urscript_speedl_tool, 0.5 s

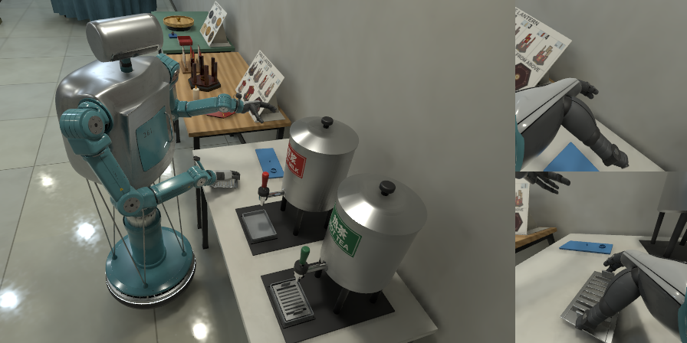R -77 1000 1181, -1 74 67, 99 -9 11, 96, tips 17 -13 122, 21 115 119, 4 104 125. L 116 802 1425, 83 35 -44, -47 0 -88, 96, tips 15 22 118, 21 -116 118, 4 -117 119. Base. Camera 1036, 5 63 78, 100 -8 0

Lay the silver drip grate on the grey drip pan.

speedl(in_tool([0.031, 0.027, -0.117, -0.08, 0.00, 0.09]), a=5) # right
rq_move(8) # right
set_thumb([0.000, 0.000, 0.000]) # right
set_index([0.000, 0.000, 0.000]) # right
set_middle([0.000, 0.000, 0.000]) # right
speedl(in_tool([0.000, 0.000, 0.000, 0.00, 0.00, 0.00]), a=5) # left
rq_move(0) # left
set_thumb([0.000, 0.000, 0.000]) # left
set_index([0.000, 0.000, 0.000]) # left
set_middle([0.000, 0.000, 0.000]) # left
set_base([0.000, 0.000, 0.000])
